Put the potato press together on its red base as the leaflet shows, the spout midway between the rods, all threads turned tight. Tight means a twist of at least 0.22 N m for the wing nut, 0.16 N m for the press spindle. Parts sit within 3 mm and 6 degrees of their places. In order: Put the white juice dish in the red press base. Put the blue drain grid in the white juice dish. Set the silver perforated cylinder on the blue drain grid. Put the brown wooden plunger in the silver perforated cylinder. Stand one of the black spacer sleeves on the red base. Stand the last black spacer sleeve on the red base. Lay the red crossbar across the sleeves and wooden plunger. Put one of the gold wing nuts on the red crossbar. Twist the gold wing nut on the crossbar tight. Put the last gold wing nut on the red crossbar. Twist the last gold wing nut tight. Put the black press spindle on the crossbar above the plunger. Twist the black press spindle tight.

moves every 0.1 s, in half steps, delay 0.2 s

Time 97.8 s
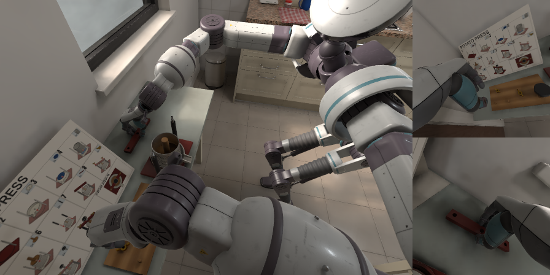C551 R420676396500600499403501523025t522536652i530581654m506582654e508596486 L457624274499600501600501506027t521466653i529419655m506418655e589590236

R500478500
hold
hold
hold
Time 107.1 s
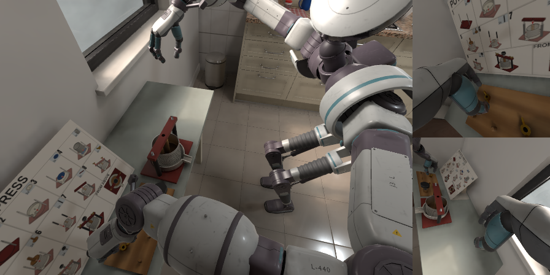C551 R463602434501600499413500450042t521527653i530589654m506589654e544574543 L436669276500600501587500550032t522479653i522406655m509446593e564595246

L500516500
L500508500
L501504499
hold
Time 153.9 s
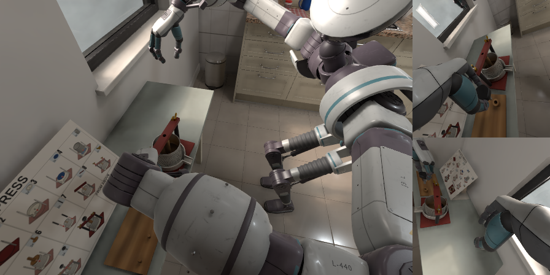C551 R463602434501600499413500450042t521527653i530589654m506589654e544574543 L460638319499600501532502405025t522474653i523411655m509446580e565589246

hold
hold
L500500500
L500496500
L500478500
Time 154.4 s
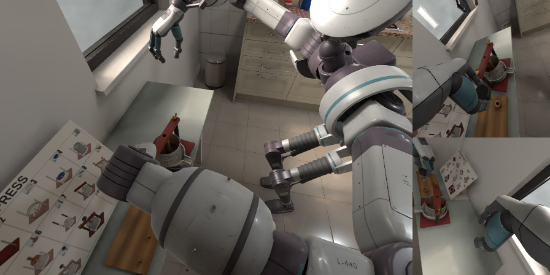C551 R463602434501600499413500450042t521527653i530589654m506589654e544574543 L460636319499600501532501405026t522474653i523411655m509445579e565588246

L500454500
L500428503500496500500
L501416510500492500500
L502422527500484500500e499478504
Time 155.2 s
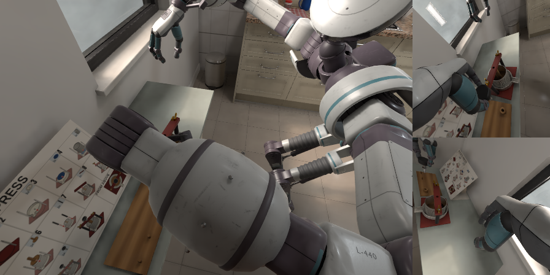C551 R463602434501600499413500450042t521527653i530589654m506589654e544574543 L460615326499600501544501410026t521474653i523411655m509445579e564580248

L503488607501470501500e472474523
L503490605501470501500e469474526
L503500599501472501500e463474531
L502518578501476501500e472478526
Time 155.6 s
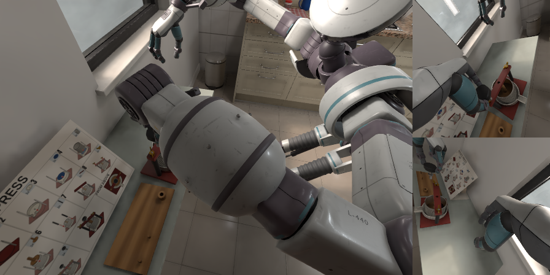C551 R463602434501600499413500451042t521527653i530589654m506589654e544573543 L461612348500600501562501421026t521474653i523411655m509445579e557573253

L500536554501478501500e482490516
L502542527501484501500
L501540510501490501500t503476494m500500499
L499528501
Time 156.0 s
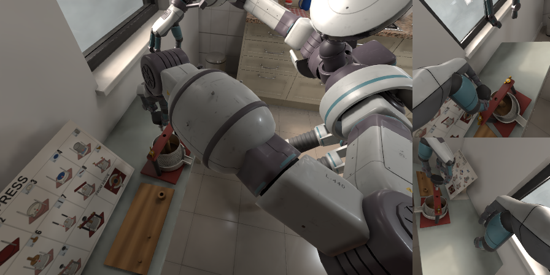C551 R463602435501600499413500451042t521527653i530589654m506589654e544574543 L461617363499600501574501433026t522474653i523411655m509445579e552570258

L500520500
hold
hold
hold
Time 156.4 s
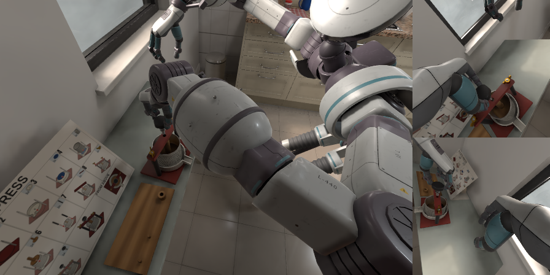C551 R463602434501600499413500450042t521527653i530589654m506589654e544574543 L461622364499600502576502435026t522474653i523410655m509445578e552572257

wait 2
L501506501497500500500
L500510503
L500512503497500500500
L499512501
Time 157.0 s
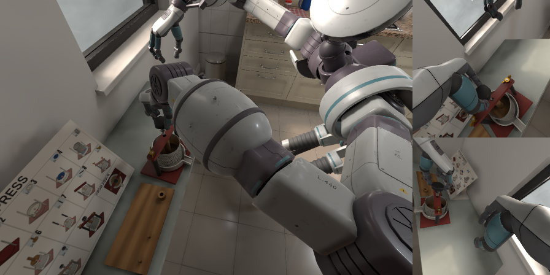C551 R463602434501600499413500450042t521527653i530589654m506589654e544574543 L461623364499600501576501435026t522474653i523410655m509445578e552571258

L500512500
L500510500
hold
hold
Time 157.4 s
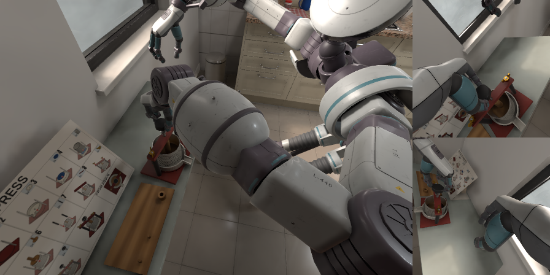C551 R463602434501600499413500450042t521527653i530589654m506589654e544574543 L461626364499600500576501435026t522474653i523411655m509445578e552572258

hold
Lt501488498i501512498
Lt500499500i500500501
Lt500501500i500499500
hold
Lt500501500i500500499
Li500499500
L500502500t500504500i499495500m500500501
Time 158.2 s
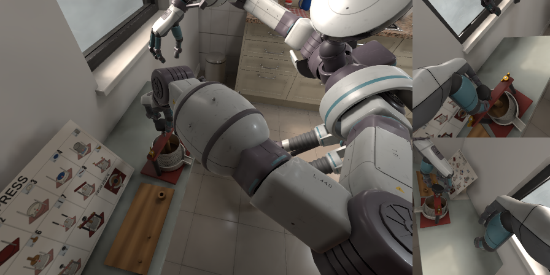C551 R463602434501600499413500451042t521527653i530589654m506589654e544574543 L461626364499600500576501435030t522476653i523408655m509445578e551572258

Lt500505500i499494500m500501507
Li499496500m500502509
Lt500502500i500499500m500502509
L504498496i500501500m500500507
L516494490501500499500t500499500m500499505
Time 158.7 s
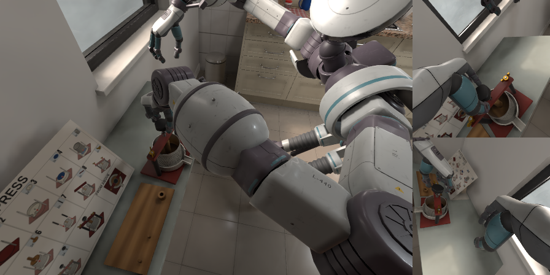C551 R463602434501600499413500450042t521527653i530589654m506589654e544574543 L461626364499600500576501435036t522481653i522403655m509446586e551572258

L535492496503498497500m500499504
L559496511501494499500e521504484
L574500500500494500500e538504473
L571500463500494500500i501511500e561512459
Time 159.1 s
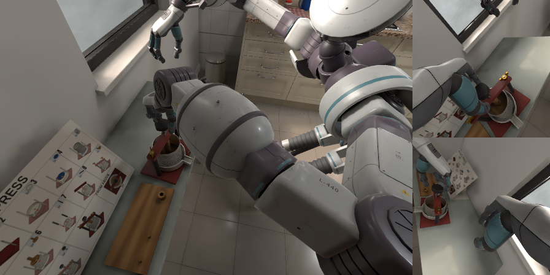C551 R462602434501600499413500451042t521527653i530589654m506589654e544574543 L465625364500600501577501436039t522480653i521396655m509446592e555572255

L541500431500492500500i500512499e562524457
L491502418499490499500i498511499
L447504445500490497500i498504499
L422506493500492497500i499498500
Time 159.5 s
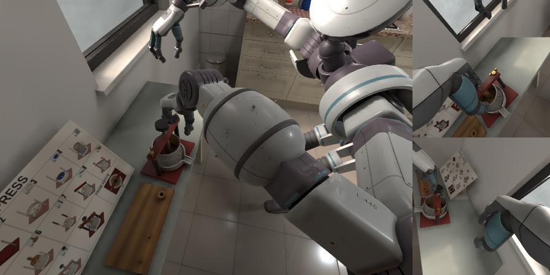C551 R463601435500600499413500451042t521527653i530589654m506589654e544573543 L477625356499600501580501440034t522480653i522406654m509446593e566576248

L431502541499492499500i500496500
L459500575499494501500i499492501e434474550
L509500582499494501500i499492501e454484536
L558502566499494501500e487488513
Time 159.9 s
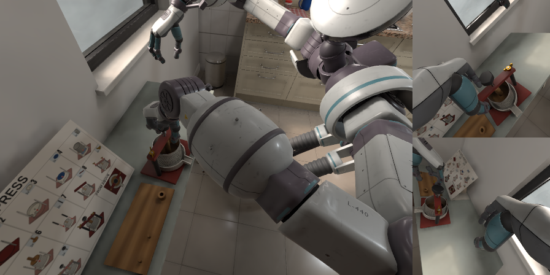C551 R462602434501600499413500450042t521527653i530589654m506589654e544574543 L463626355501600501584500445034t522480653i521406654m509446593e556572254

L579500522500494503500i501504500e525498483
L579500471501494501500i501507500
L549500436501494499500i500510500
L502502418501492499500i498511500
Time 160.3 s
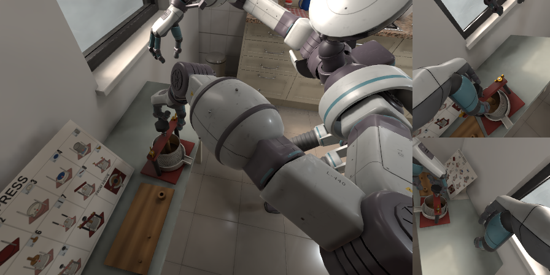C551 R463602435501600499413500451042t521527653i530589654m506589654e545573543 L473626366500600500586501449039t522480653i522396655m509446593e559571253

L454504438500490500500
L425506482499492499500i499500500e469500517
L427502531499492499500i499498499
L451502570497492500500i499494500
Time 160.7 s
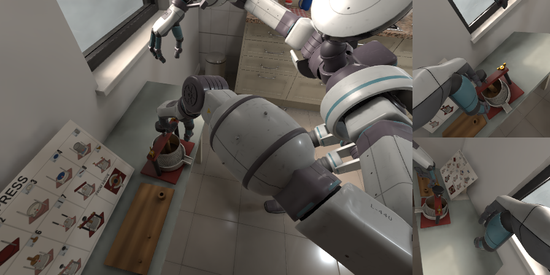C551 R463602433501600499413500450042t521527653i530589654m506589654e544573543 L472627352500600501589501454033t522480653i522408655m509446593e563574250

L499500583499494501500i499493500
L550500575499496501500
L578500532501494501500
L585500483501494501500i501507500e546514464
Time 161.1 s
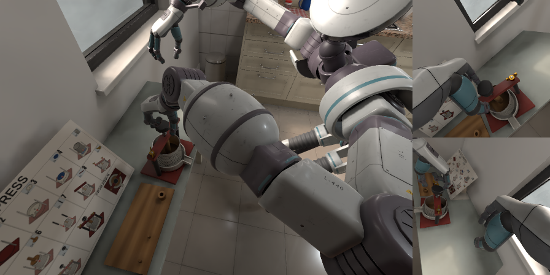C551 R462602435501600499413500451042t521527653i530589654m506589654e544573543 L464627364501600501591500459037t522480653i520398655m509446593e553568258

L558502442500494500500i501510500e561524453
L511502418500492500500i498510499e556528457
L463502435501490499500i497503499
L428504473500490497500
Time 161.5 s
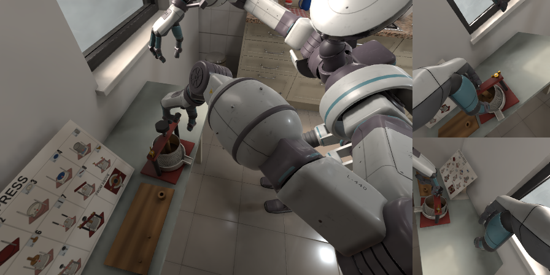C551 R463602435501600499413500451042t521527653i530589654m506589654e544574543 L478627360499600501592501462034t522480653i523406655m509446593e563572250

L425502522499492499500i500498500
L444502562497494500500i499494501e430476554
L489502582499494501500i499493501e439478550
L540504579499494501500e465480533
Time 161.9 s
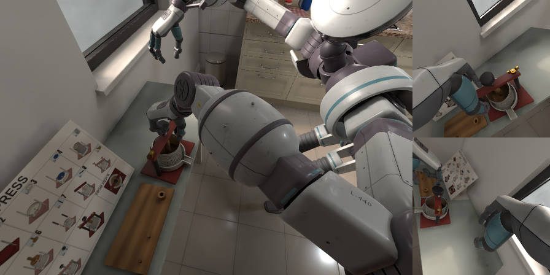C551 R462602434501600499413500450042t521527653i530589654m506589654e544574543 L465627356501600501595500469033t522480653i521406654m509446593e556570256

L574500542499494501500e501490501
L586500493500494500500i501507500
L565502452500494500500i500510500
L522502421500492500500i498511499
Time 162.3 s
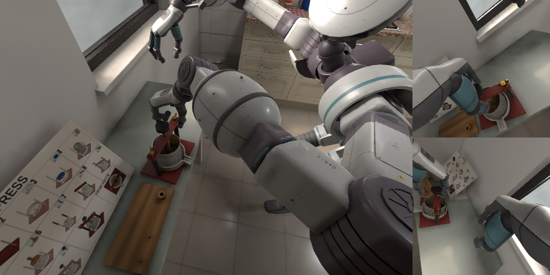C551 R462602435501600499413500451042t521527653i530589654m506589654e545574543 L472628369500600500596500473039t522480653i522395655m509446593e553567258

L473504428501490499500i498504499
L433506462501492499500i499501500e490510504
L425504510499492499500i500498500e452492534
L441502554497492500500i499494501e432482551
